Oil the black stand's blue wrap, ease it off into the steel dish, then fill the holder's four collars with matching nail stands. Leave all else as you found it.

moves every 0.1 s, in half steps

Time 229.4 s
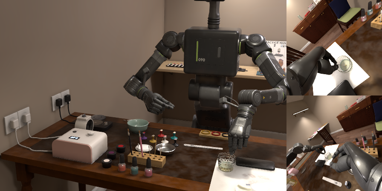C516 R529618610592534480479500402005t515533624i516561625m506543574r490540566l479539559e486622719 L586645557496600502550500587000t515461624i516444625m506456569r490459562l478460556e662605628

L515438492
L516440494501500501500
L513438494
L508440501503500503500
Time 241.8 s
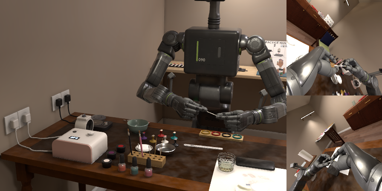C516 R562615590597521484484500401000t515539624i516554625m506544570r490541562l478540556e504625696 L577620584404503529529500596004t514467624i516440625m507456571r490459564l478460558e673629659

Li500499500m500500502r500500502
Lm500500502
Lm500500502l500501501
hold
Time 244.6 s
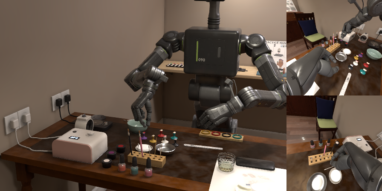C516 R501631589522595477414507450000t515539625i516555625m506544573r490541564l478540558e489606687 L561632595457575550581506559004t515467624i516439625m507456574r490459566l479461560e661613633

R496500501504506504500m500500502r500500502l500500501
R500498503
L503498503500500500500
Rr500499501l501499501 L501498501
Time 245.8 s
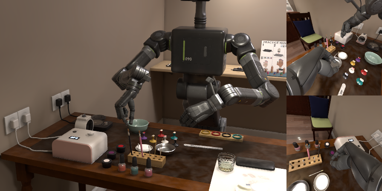C516 R481631596521595477413507451000t515539625i516556626m506544574r490540566l479539559e472606692 L541632602459576550581506558004t515467624i516439625m507456574r490459566l479461560e644612639

B500480500
hold
hold
hold
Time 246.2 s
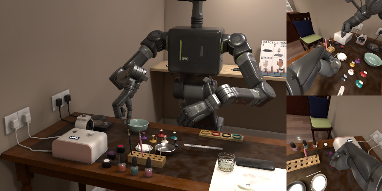C516 R481631596520595477413507451000t515539625i516556626m506544574r490540566l479539559e468605693 L541632602458576550581506559004t515467624i516439625m507456574r490459566l479461560e640612641

hold
hold
hold
hold
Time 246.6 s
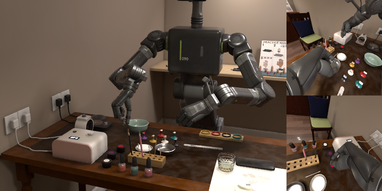C516 R479631597521595477413507451000t515539625i516556626m506544574r490540566l479539559e468606693 L540632602458576550581506559004t515467624i516439625m507456574r490459566l479461560e639612640

hold
hold
hold
hold
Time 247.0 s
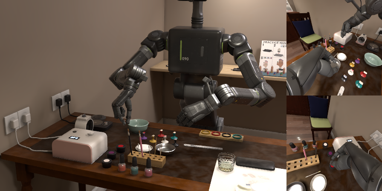C516 R480631597520595477413507451000t515539625i516556626m506544574r490540566l479539559e468606693 L540632602458576550581506559004t515467624i516439625m507456574r490459566l479461560e639612640

Lt500505501i499493501
Lt500519503i499479503
Lt500534502i499466501
Lt501538498i500465497
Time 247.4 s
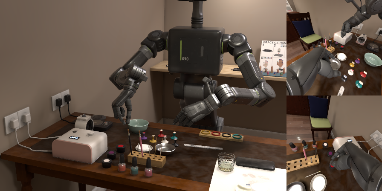C516 R480631597520595477413507451000t515539625i516556626m506544574r490540566l479539559e468606693 L540632602458576550581506559042t515491627i514411628m507456574r490459566l479461560e639612640

Lt501528496i501476495
Li501489497
hold
hold
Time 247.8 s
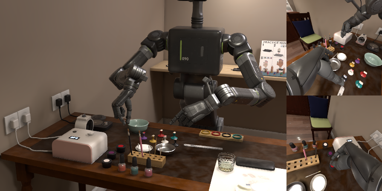C516 R480631597520595477413507451000t515539625i516556626m506544574r490540566l479539559e468606693 L540632602458576550581506559071t515512623i515395624m507456574r490459566l479461560e639612640

R497492508496498498500t500497500i500502500 L489502499495494494500t500498501i500504501
R492486515495494497500t500494500i499506500 L476508497491488487500t500492501i500510501
R487482522490492495500 L465512496488482481500t500489501i500511501
R484480525489490494500 L459514496486478478500t500487501i500512495
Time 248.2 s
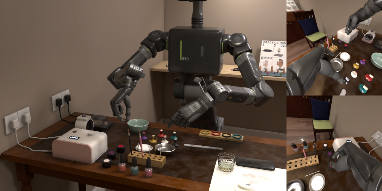C516 R478628600524593473416507447004t515533625i515560625m506544574r490540566l479539559e465606697 L535635601462583541575501566058t515504624i515406625m507456574r490459566l479461560e637611639

R481478527488488492500 L458514495484476476500i500512489
R481476527485488492500 L456516493483476478500i501513483
R481474530485488492500 L456516493483478478500t500499497i501511487
R483474529486488491500 L458516492484478476500t500495493i501510493
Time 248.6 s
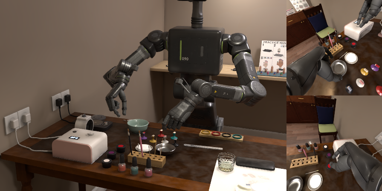C516 R474623605532589467421506439005t515533625i515561626m506544574r490540566l479539559e459607707 L525639598472593525562498578041t516496624i516423608m507456574r490459566l479461560e627610637

R483476529486486491500 L458516492484476476500t500490486i501510498
R483476529486486494500 L458518492484476476500t500489484i501511500
R483474529486488494500 L456520493484476476500t500490488i501510500
R484476527486488491500 L455520492483478475500t501491494i501505500
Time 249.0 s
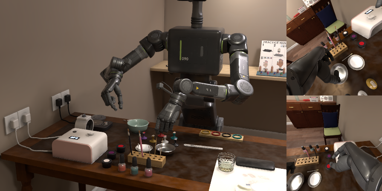C516 R470618611541583461427504431005t515533625i515561626m506544574r490540566l479539559e454607718 L516644596486598511547497588021t516483608i518436608m507456574r490459566l479461560e612608636

R483476529486488491500 L454530490483478475500t501490498i500504500
R484476527486488494500 L457538488484478479500t501489499i500502500
R486480523489490494500 L465550488488484487500t501491500
R490482519489492494500 L475558490492490491500t500499499i500503499e448488517
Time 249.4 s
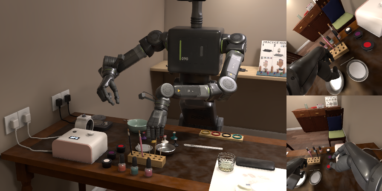C516 R466614616548577458433501425005t515533625i515561626m506544574r490540566l479539559e450605728 L508653592499600501535500594008t517471607i518438608m507456574r490459566l479461560e595606640

R494486514493494495500 L486560491t501495497i502509495m500500498r500500498l500499498e464486508
R498488510495496497500 L492548491t500499500i500499500m499500500r500501500l500499500e474488504
L498528494t500497501i499497502r500500501l500500501e486494502
Lt500499501i499495503m500500501l500501501
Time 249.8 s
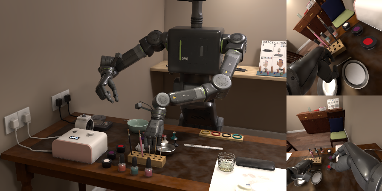C516 R465613617551574456435500424005t515533625i515561626m506544574r490540566l479539559e449604731 L506662591500600500534500594006t517468606i518439608m506456574r490460566l479461560e589603641

R501496501 L503498500
hold
hold
hold
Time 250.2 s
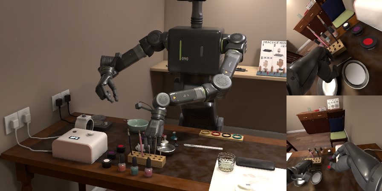C516 R465612617551574456435500424005t515533625i515561626m506544574r490540566l479539559e449604731 L506662591500600500534500594005t517467606i518439608m506456574r490459566l479461560e589603641

R503498500 L503498500
R506498500 L504498499
hold
hold
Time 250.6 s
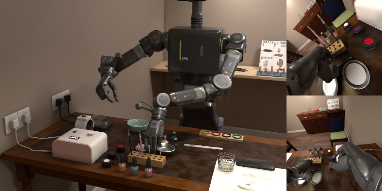C516 R466612617551574456435500424005t515533625i515561626m506544574r490540566l479539559e449604731 L506662590500600500534500594005t517467606i518439608m506456574r490459566l479461560e589603640

hold
L503510503e496496501
L503524503e492492499
L501530501e489492499
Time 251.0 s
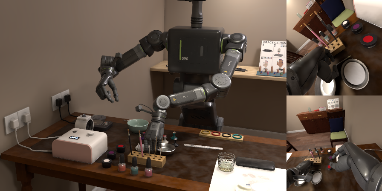C516 R466612617551574456435500424005t515533625i515561626m506544574r490540566l479539559e449604731 L506666591500600500534500594005t517467606i518439608m506456574r490459566l479461560e589603640

L501526501e489494499
L503516503e493496501
hold
hold
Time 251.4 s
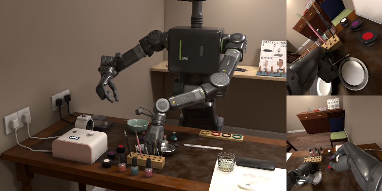C516 R466612617551574456435500424005t515533625i515561626m506544574r490540566l479539559e449604731 L506669591500600500534500594005t517467606i518439608m506456574r490459566l479461560e588602640

L503498500
hold
hold
hold
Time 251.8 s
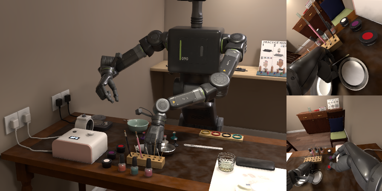C516 R466613617551574456435500424005t515533625i515561626m506544574r490540566l479539559e449604731 L506669591500600500534500594005t517467606i518439608m506456574r490459566l479461560e588602640

L503500500i499499500
hold
hold
hold
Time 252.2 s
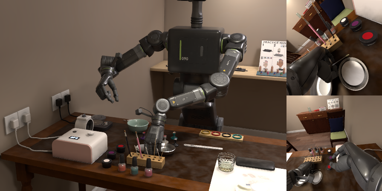C516 R466613617551574456435500424005t515533625i515561626m506544574r490540566l479539559e449604731 L506669591500600500534500594005t517467606i518439607m506456574r490459566l479461560e588602640

L503500500
hold
Li499498501
hold
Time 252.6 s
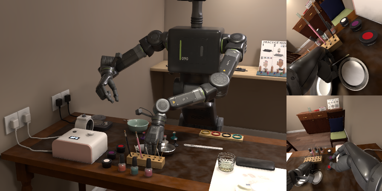C516 R466613617551574456435500424005t515533625i515561626m506544574r490540566l479539559e449604731 L506669591500600500534500594005t517467606i518439607m506456574r490459566l479461560e588602640

hold
Lt500499500i499499501
Lt500496501i500504501
hold
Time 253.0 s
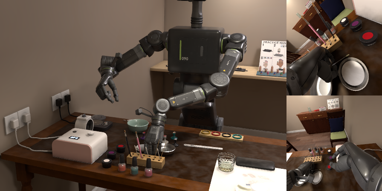C516 R466613617551574456435500424005t515533625i515561626m506544574r490540566l479539559e449604731 L506669590500600500534501594002t517465606i518440608m506456574r490459566l479461560e588602640

Lt500496500i500504500
L503502503i501505500
hold
L501500504t500499500i501504500
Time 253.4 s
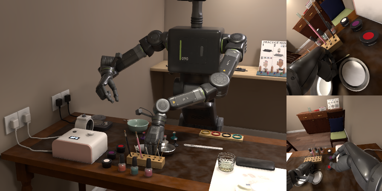C516 R466612617551574456435500424005t515533625i515561626m506544574r490540566l479539559e449604731 L506669590500600500534501594000t518462606i519445607m506457574r490459566l479461560e588602640

Lt500498500i500504500
hold
L503500503t500500499i500501500
Lt501498498i501503498m500500497r500500497l500499498
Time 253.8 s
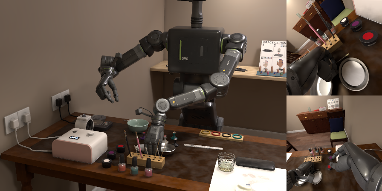C516 R466613617551574456435500424005t515533625i515561626m506544574r490540566l479539559e449604731 L506669590500600500534500594000t518462606i519446608m506457574r490459566l479461560e588602640

Ll501500497
Lt500496498m500500497r500500497l501500497
Li500503499m500500497r500500497l501499497
Lm500500497l500500497
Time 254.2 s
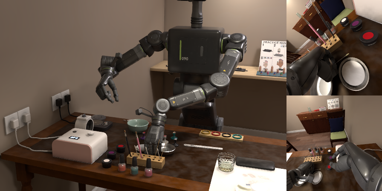C516 R466613617551574456435500424005t515533625i515561626m506544574r490540566l479539559e449604731 L506669590500600500534500594000t518462606i519447607m507456570r490460562l479460556e588602640

Lm500500497r500500497l500500498
Lm500500497r500500497l500500498
hold
Lm500500497r499499498l500499499
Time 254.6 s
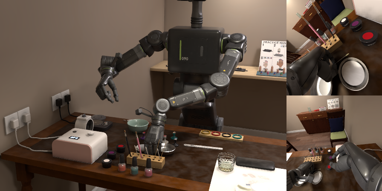C516 R466613617551574456435500424005t515533625i515561626m506544574r490540566l479539559e449604731 L506669591500600500534500594000t518462606i519447607m507456566r491460559l479460553e588602640

L501498501
L501494501
L503488503m500499499r500499499l500499499
L501482501e502484490
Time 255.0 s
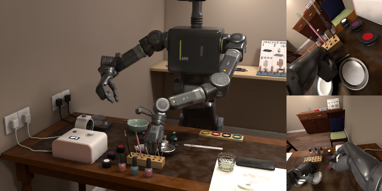C516 R466613617551574456435500424005t515533625i515561626m506544574r490540566l479539559e449604731 L506668591500600500534500594000t517462606i519447608m507456564r490458558l478459553e588602640

L503480500e499480487
L503480500e502484490
L503480503i501504498
L503474503
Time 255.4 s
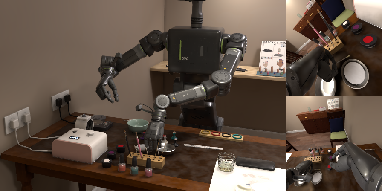C516 R466613617551574456435500424005t515533625i515561626m506544574r490540566l479539559e449604731 L506664591500600500534500594000t517462606i519447608m507455564r490458558l478459552e589598638

L508468503
L517460507
L523450511
L529446512
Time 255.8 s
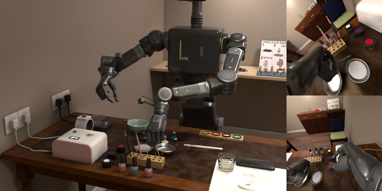C516 R466613617551574456435500424005t515533625i515561626m506544574r490540566l479539559e449604731 L509656592500600500534500594000t517462606i519447608m507455564r490458558l478459552e595596634

L530444513
R501498501 L532446515501500499500
L530446516e532478479
L528450513e528476480
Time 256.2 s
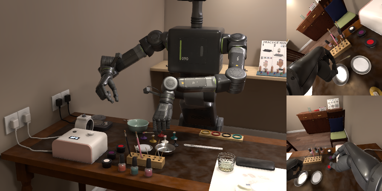C516 R466613617551574456435500424005t515533625i515561626m506544574r490540566l479539559e449604731 L516644595500600500534500594000t517462606i519447608m507455564r490458558l478459552e603593630

L526454511
L518468508
Lt501497499i501504497
hold
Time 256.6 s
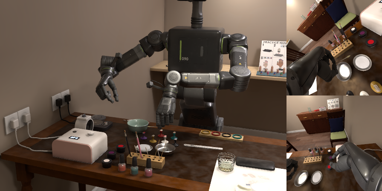C516 R466613617551574456435500424005t515533625i515561626m506544574r490540566l479539559e449604731 L518639597500600500534500594000t518462606i520447608m507455564r490458558l478459552e607590628

hold
hold
B500506500
B500520500
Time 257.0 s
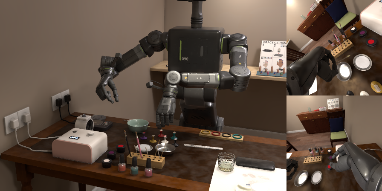C516 R466613617551574456435500424005t515533625i515561626m506544574r490540566l479539559e449604731 L519639596501600500534500594000t518462606i520447608m507455564r490458558l478459552e607590627

B500536500
R517494495501498501500 B500544500
B500544500
B500535500
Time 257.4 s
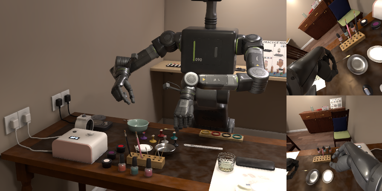C516 R486612610551575457436500423005t515533625i515561626m506544574r490540566l479539559e466604724 L539639589500600500533500594000t518462606i520447608m507455564r490458558l478459552e624590621

B500519500
R484502509
hold
hold
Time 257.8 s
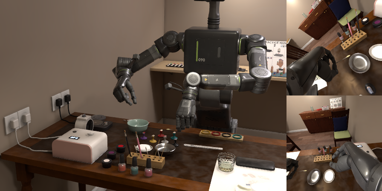C516 R486613610552574457436500424005t515533625i515561626m506544574r490540566l479539559e470604724 L538639589501600500534500594000t518462606i520447608m507455564r490458558l478459552e627590620

hold
hold
hold
hold
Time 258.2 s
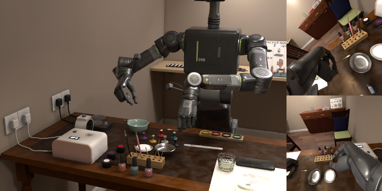C516 R487612609551574457436500423005t515533625i515561626m506544574r490540566l479539559e470604723 L540639588500600500534500594000t518462606i520447608m507455564r490458558l478459552e628590620

hold
hold
hold
R522502494496496493500 L513496499t500498500i500505497
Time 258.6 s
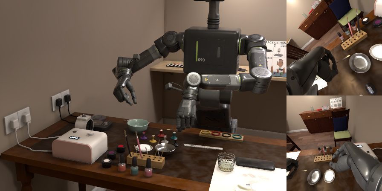C516 R487613609552574457436500423005t515533625i515561626m506544574r490540566l479539559e470604723 L540639589500600500534500594000t518462606i520447608m507455564r490458558l478459552e628590620

R542508490492492485500 L524492497
R558516484489488478500 L533490498
R569520479486484472500 L538488498500498500500
R576522478485482468500 L546488497
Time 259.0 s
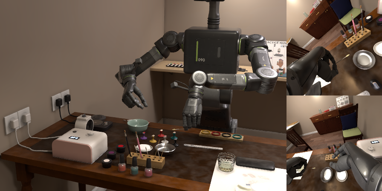C516 R498616606566562457443504418005t515533625i515561626m506544574r490540566l479539559e474610722 L545637588500600500533500594000t518462607i519447608m507455564r490458558l478459552e634590619

R576524478485482468500 L550488496500498500500
R575522479485484468500 L550488496
R575522479485484468500 L547486496
R575522476483484469500 L549484494500498500500e544488496
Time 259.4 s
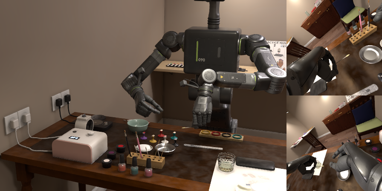C516 R517621601585536462457507410005t515533625i515561626m506544574r490540566l479539559e482619719 L557635587500600500532500595000t518462607i519447608m507455564r490458558l478459552e643590618

R575524476485484471500 L550486496
R576524478486484469500 L550486496500498500500
R578524476485484468500 L550486496
R576522478485484471500 L547486496501498501500
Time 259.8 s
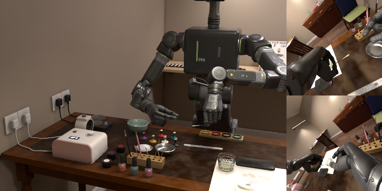C516 R534625596595511471470506405005t515533625i515561626m506544574r490540566l479539559e497628712 L567632586500600500531500595000t518462607i519447608m507455564r490458558l478459552e653588618

R576522478485484471500 L544488496
R575522476486484469500 L537490497
R566520478487486474500 L530490498
R551514485490488480500 L523492499499498499500
